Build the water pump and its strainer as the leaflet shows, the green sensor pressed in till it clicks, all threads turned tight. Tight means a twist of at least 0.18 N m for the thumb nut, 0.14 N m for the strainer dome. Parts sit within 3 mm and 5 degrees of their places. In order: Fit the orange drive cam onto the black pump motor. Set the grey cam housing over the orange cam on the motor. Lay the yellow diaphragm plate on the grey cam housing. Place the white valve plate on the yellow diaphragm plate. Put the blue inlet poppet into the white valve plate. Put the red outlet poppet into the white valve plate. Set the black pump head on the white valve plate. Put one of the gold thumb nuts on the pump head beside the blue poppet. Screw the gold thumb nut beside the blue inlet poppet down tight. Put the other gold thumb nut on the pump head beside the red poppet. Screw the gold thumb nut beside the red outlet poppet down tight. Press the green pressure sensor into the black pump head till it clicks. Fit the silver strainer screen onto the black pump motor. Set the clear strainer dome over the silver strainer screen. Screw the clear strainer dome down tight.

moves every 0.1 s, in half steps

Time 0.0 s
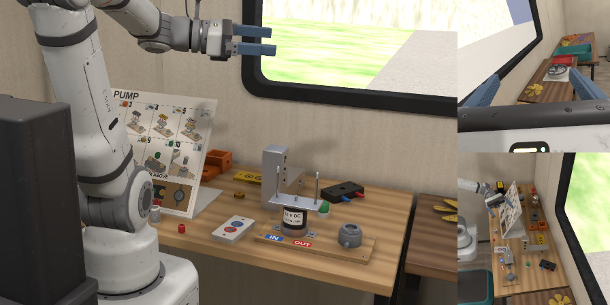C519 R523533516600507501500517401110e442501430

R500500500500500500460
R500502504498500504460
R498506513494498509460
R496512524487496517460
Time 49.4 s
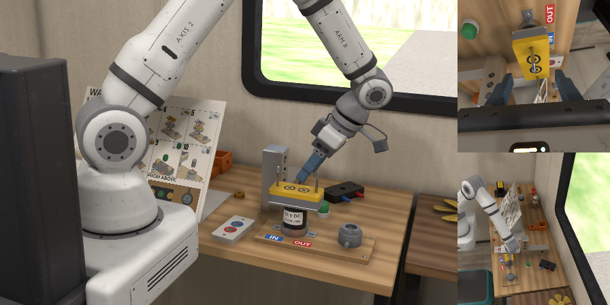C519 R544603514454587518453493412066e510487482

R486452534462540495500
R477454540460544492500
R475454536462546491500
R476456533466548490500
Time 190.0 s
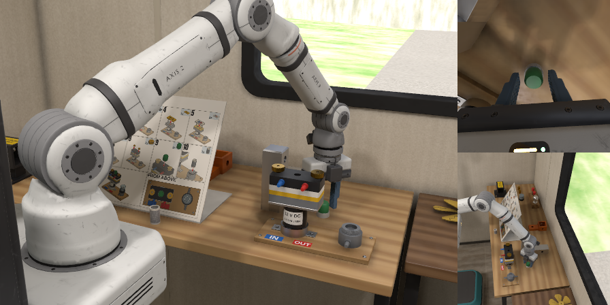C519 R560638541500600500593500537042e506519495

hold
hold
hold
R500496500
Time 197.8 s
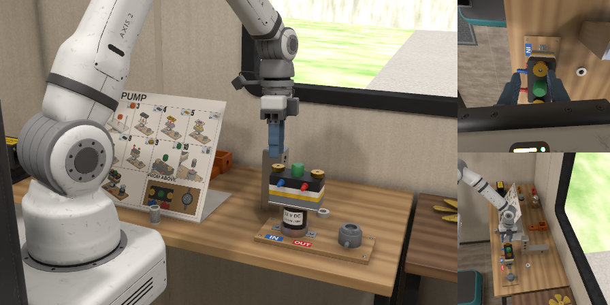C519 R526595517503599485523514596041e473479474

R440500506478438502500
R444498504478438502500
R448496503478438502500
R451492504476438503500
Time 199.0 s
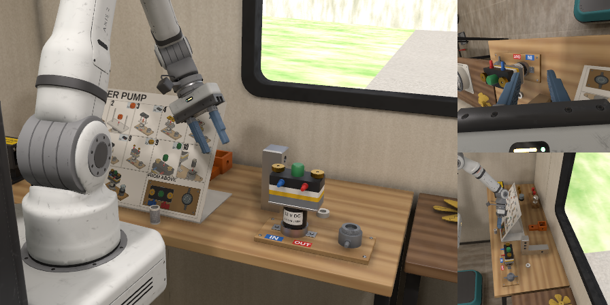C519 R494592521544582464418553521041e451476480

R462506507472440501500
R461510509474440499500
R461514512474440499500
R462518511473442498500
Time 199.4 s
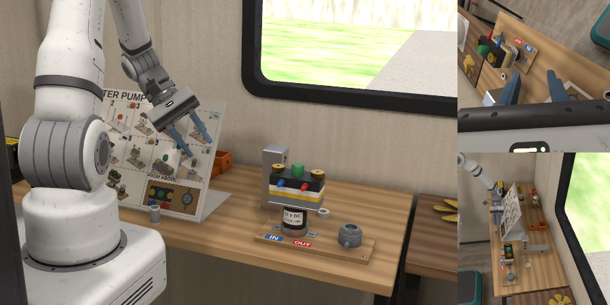C519 R485594523560575472420553472041e444476483

R462524511472442496500
R460528515472440496500
R458532516471442494500
R457536514471442494500
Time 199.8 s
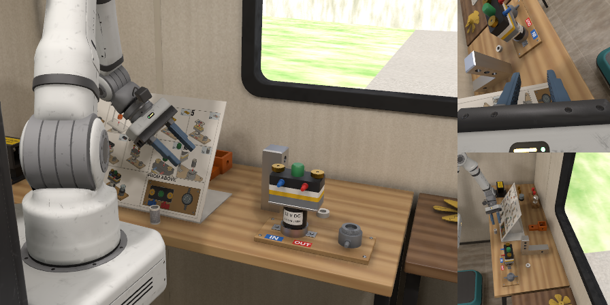C519 R476600526572567486445545430041e436479488

R454540514471442494500
R452544513471442494500
R449548512471442494500
R447550509471442494500
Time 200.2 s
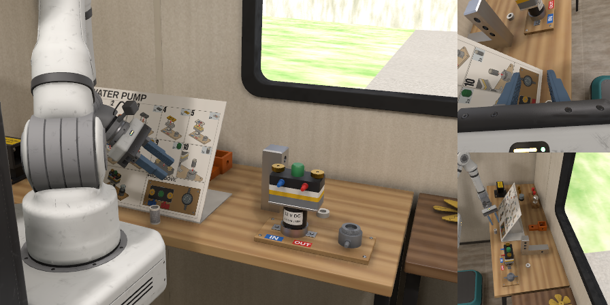C519 R466610529578563505484527405041e426485496

R448550503474444495500
R452548499476450496500
R458544497479458496500
R465536496482466497500
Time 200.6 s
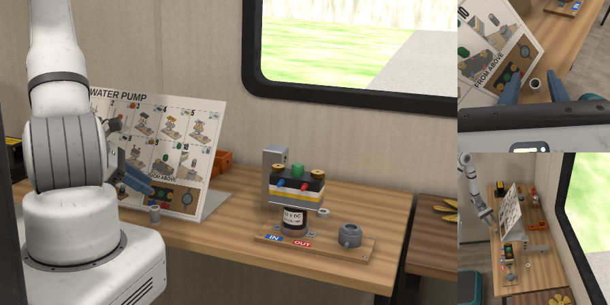C519 R455620529575562523522509403041e416492502

R471530494485472498500
R478522495489480497500
R489510497495490499500
R497502499498498501500
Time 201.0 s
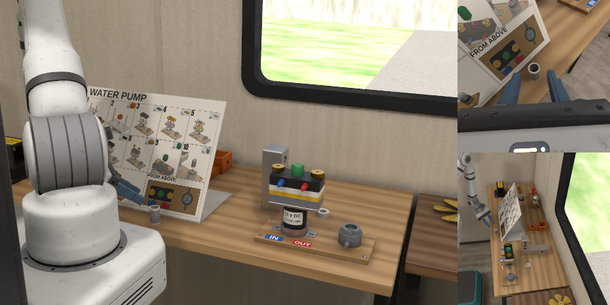C519 R450625528573562529537500407041e411496504

hold
hold
R510512505
R522524510
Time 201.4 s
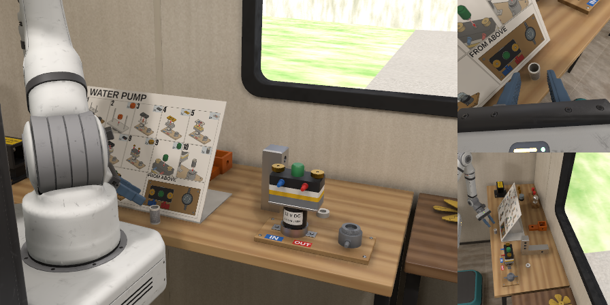C519 R451626529572563529537500407041e412497505

R529530513
R529530513
R526528508
R520524506
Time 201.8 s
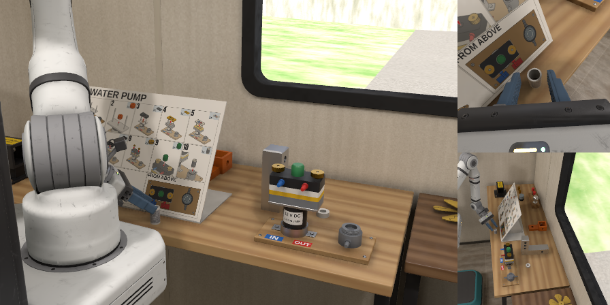C519 R457633531572563528537500407041e415503512

R516518507
R512512504
hold
R502502499
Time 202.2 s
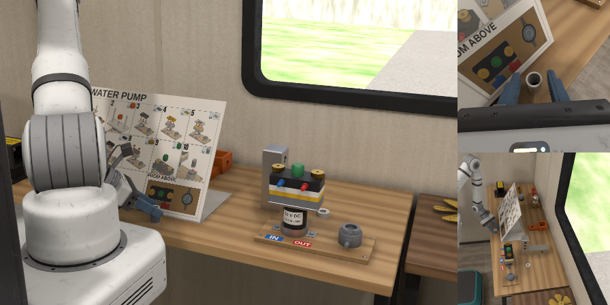C519 R460636532572563528537500407041e417506515

hold
R500500500
R500498500500500500497
hold
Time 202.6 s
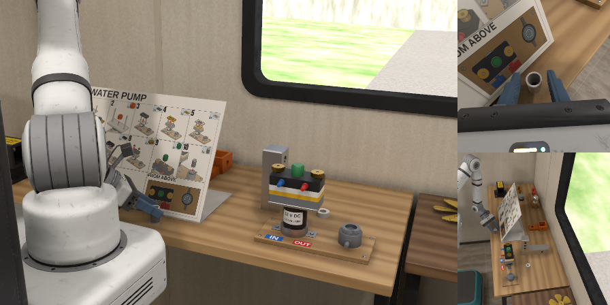C519 R460636532572563529537500407041e417506515

R500500500
R500500500500500500497
R500500500
R500500500500500500497
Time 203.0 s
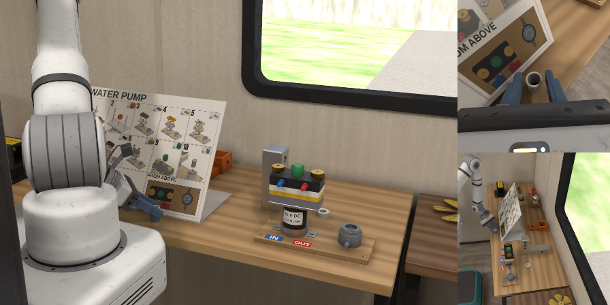C519 R460636532572563529537500407032e417506515

hold
R500500500500500500497
hold
R500500500500500500497
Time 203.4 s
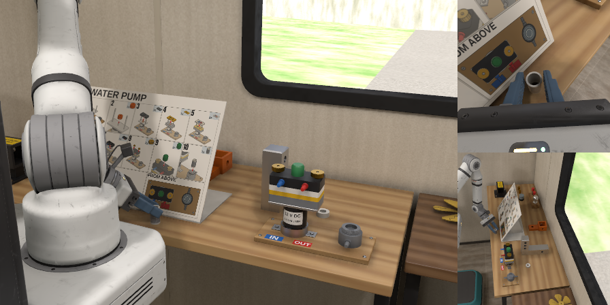C519 R460636532572563529537500407026e417506515

hold
R500500500500500500497
hold
R500498500500500500497
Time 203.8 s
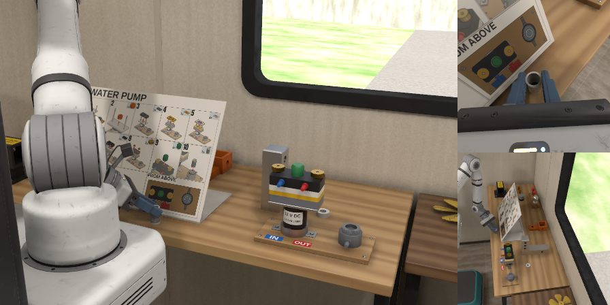C519 R460636532572563528537500407023e417506515

hold
hold
R500498500
R500484500
R500468500
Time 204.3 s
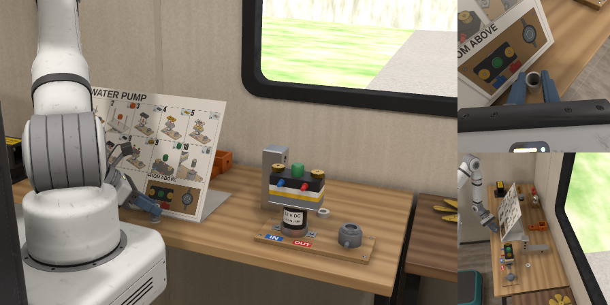C519 R460634532572563528537500407023e418504514

R499448505503500501500
R498430513504500500500
R496412528512500500500
R493398539517500501500
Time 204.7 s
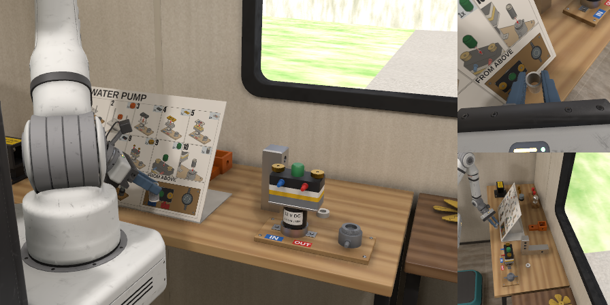C519 R459620536572562531537504407023e421492503

R494388544519502500500
R499380540522504501500
R508376528523508503500
R517376513523514503500
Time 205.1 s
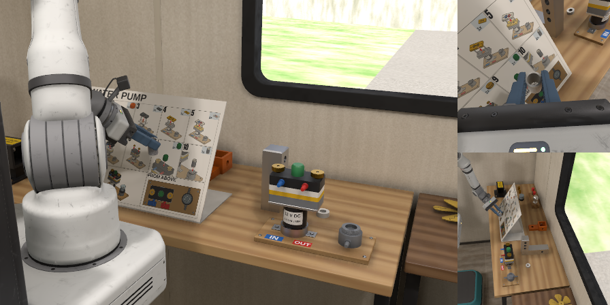C519 R459594544572557538534519408023e427476481

R531380497524522504500
R542388481522530505500
R558406457520544509500
R569428437519556512500
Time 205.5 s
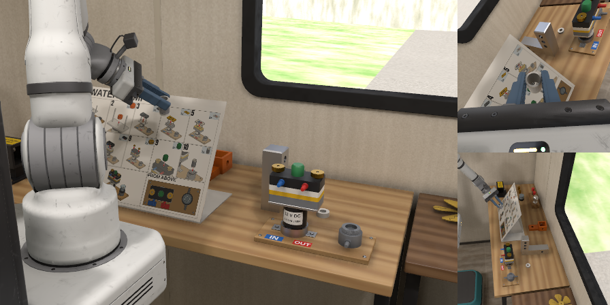C519 R468570539577556530510536407023e435468460

R567456426516562514500
R560480421512564516500
R550496420508566516500
R538506421506566517500
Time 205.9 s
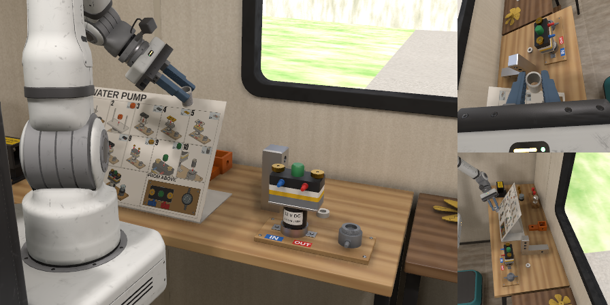C519 R482563522577564499463543417023e439467451

R527514425508566516500
R517518429508566516500
R510520435509566518500
R502518442509566518500
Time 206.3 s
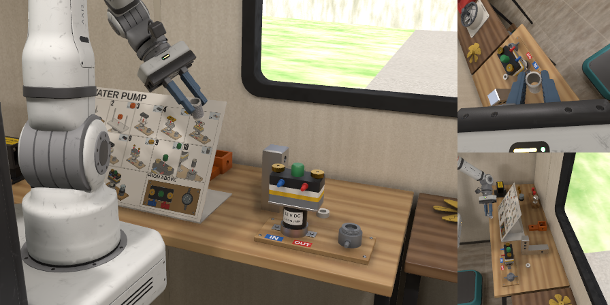C519 R486567507559575469423539449023e441467452

R495518449509566515500
R490518457509564515500
R487514468511564514500
R487512475511564514500
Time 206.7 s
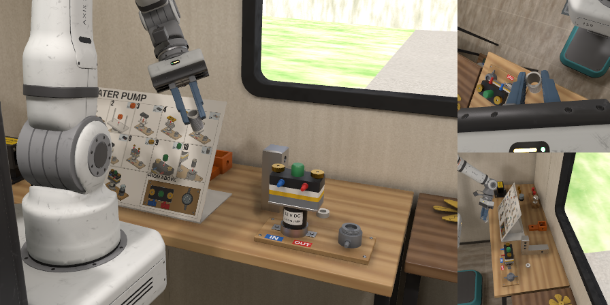C519 R485571497529583453405531495023e444467453

R485512483511564514500
R486510492512566512500
R488508500512566512500
R490506506512564512500
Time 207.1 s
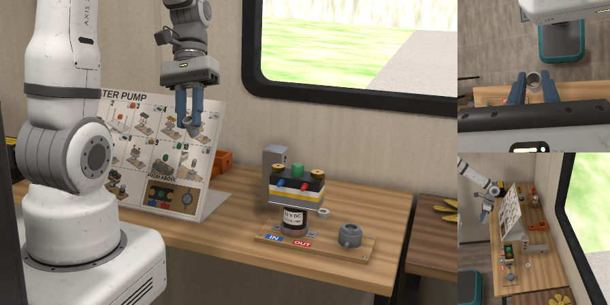C519 R482573495497589455412519544023e448467454

R494502513512564512500
R500500519512564512500
R506500525514566512500
R510498529514566512500
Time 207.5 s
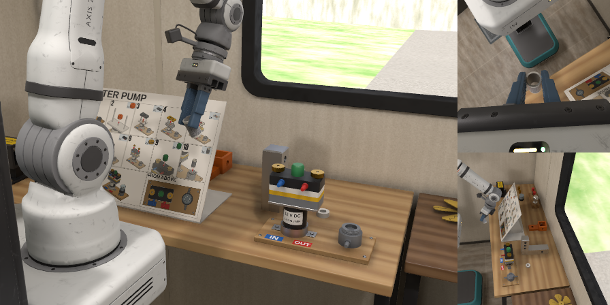C519 R481573499470591472443506582023e452468454

R519494531512564512500
R525492534512564512500
R533490536513564511500
R542488535514564512500
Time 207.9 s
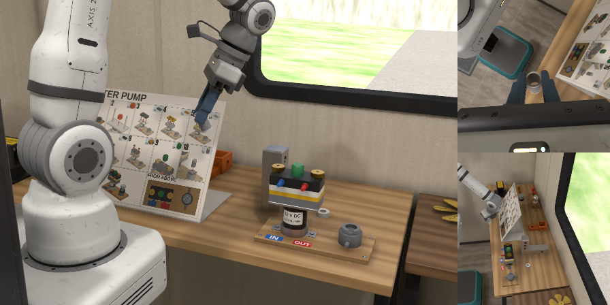C519 R487572506454589500489494599023e456468454

R553486533514564512500
R562486533514564512500
R572486529514564512500
R580486524516564511500
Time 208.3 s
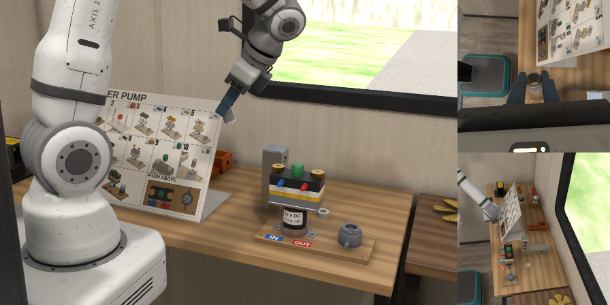C519 R500569513454582533538485591023e462469452

R589488516516564511500
R597490509516564511500
R604494502516564511500
R611502494517564513500
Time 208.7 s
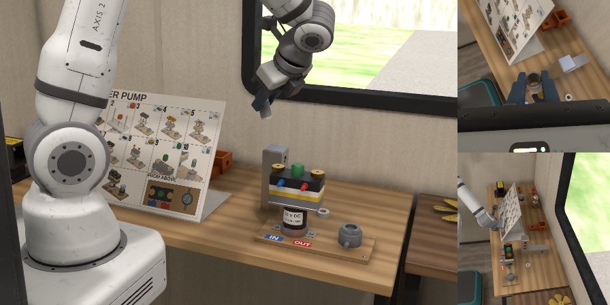C519 R521567516470573561578481560023e468471450

R617516480517564513500
R618530471516562511500
R606552463513556511500
R590574459510550513500
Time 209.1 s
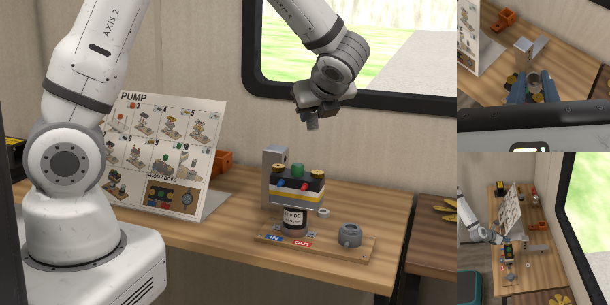C519 R546573510496563578597485517023e480475448

R570596462506540513500
R549608465503532512500
R527610472501522509500
R510604478498516508500
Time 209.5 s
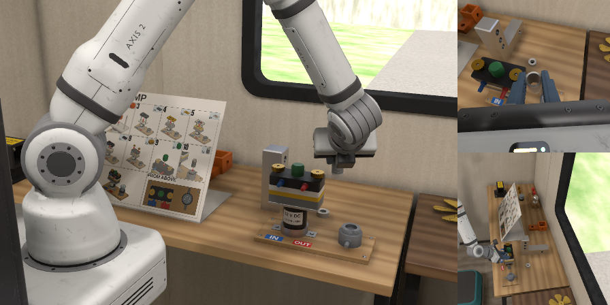C519 R558595502510560579600494492023e497485447

R499592482497510507500
R493580488497506507500
R492568491498504504500
R491556494497502502500
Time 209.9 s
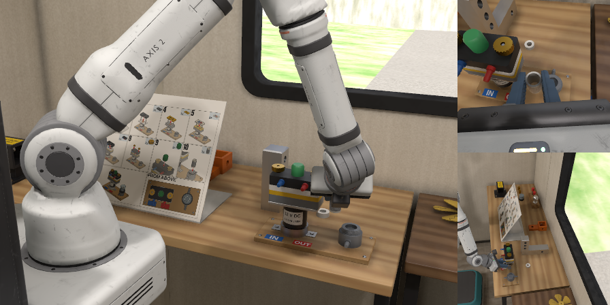C519 R558613499511562578599499486023e508494447

R492542495
R495530499498500501500
R497516499
hold
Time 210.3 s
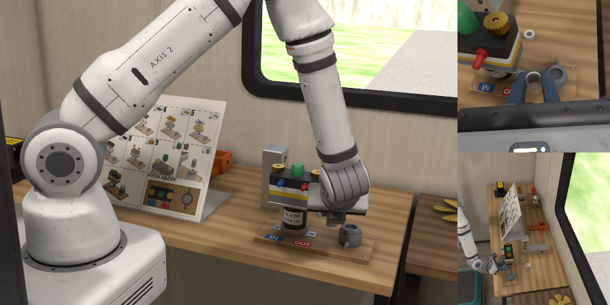C519 R556620499511563577599500486023e512498448

hold
R513500506
R528502511
R534504514
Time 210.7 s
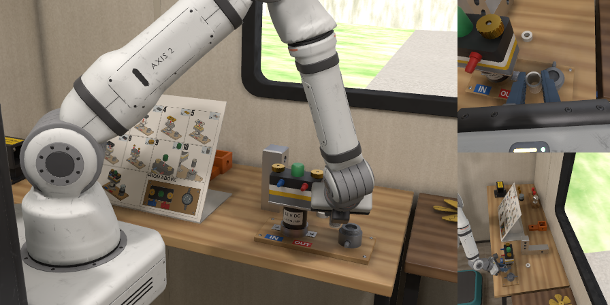C519 R559620500511563577599500486023e513499449

R535502516502500499500
R533502515
R526502512
R520504509500502500500
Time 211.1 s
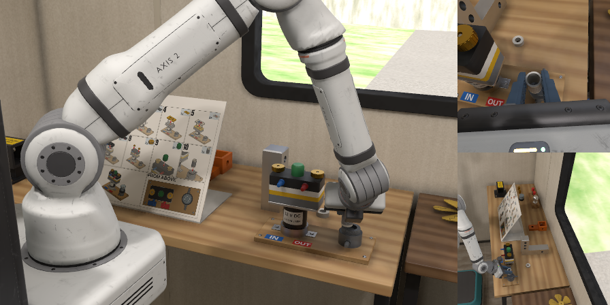C519 R566621503511563577599499486023e516503450

R515504505
hold
R503500501
hold
hold
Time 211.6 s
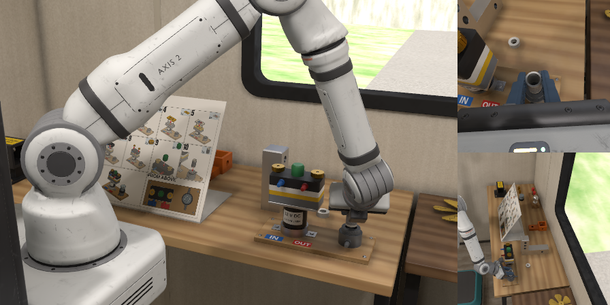C519 R568622504512562577599499486023e517504451

R500502500
R500504500
R500506500
R500508500
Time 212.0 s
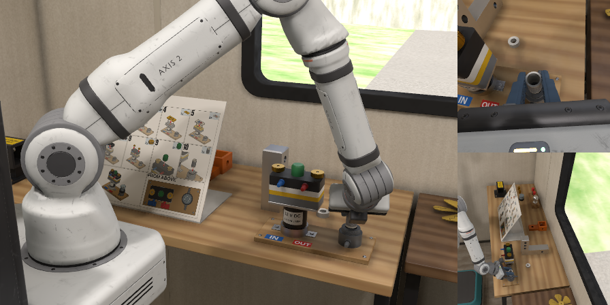C519 R568623504512562577599499485023e517504451

R500508500
R500508500
R500508500
R500508500
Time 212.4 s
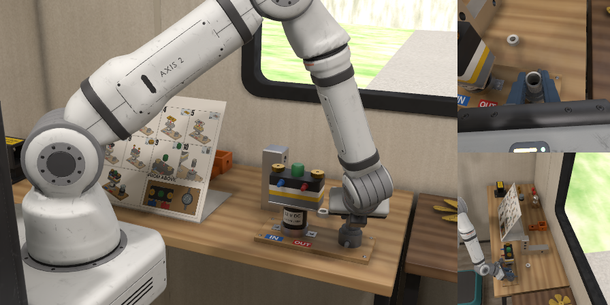C519 R568624504512562577599499485023e518506451

hold
R497502499
hold
R500500500
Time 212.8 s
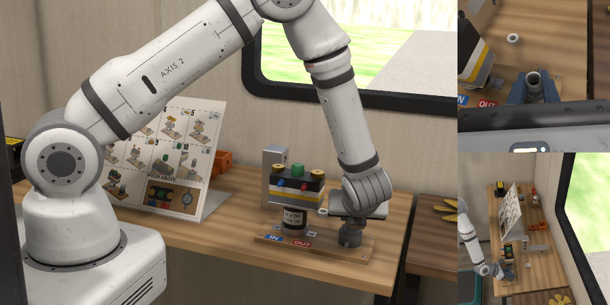C519 R568625504512562577599499486023e518506451

hold
R500500500500500500511
hold
hold
hold
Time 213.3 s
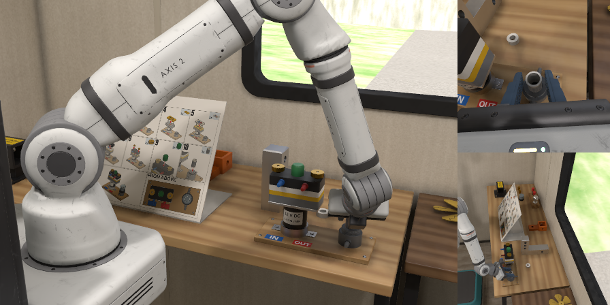C519 R568625504512562577599499486034e518506451

R499494494
R497482480
R496466467500500500533
R495450454
